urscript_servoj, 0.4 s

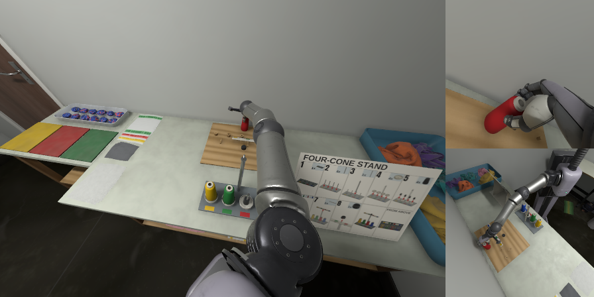R joints 94 57 34 31 98 31 -111, 520 -677 100, 19 -11 -98, 26 -95 16, 34, tips 13 15 104, 20 61 105, 5 61 105, -9 34 51. Torso joints 766. Base. Head -45 49. Camera 106 -59 656, 46 -47 -75, -71 -70 0
servoj([1.6428, 0.9917, 0.5914, 0.5463, 1.7022, 0.5442, -1.9295])
rq_move(149)
set_thumb([0.013, 0.015, 0.104])
set_index([0.020, 0.061, 0.105])
set_middle([0.005, 0.061, 0.105])
set_ring([-0.009, 0.034, 0.051])
set_torso([0.766])
set_base([0.000, 0.000, 0.0000])
set_head([-0.7913, 0.8493])

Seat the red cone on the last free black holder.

servoj([1.8275, 1.0339, 0.4971, 0.7003, 1.5645, 0.5983, -1.8089])
rq_move(196)
set_thumb([0.014, 0.026, 0.103])
set_index([0.019, 0.056, 0.105])
set_middle([0.005, 0.055, 0.103])
set_ring([-0.009, 0.035, 0.048])
set_base([0.000, 0.000, -0.0001])
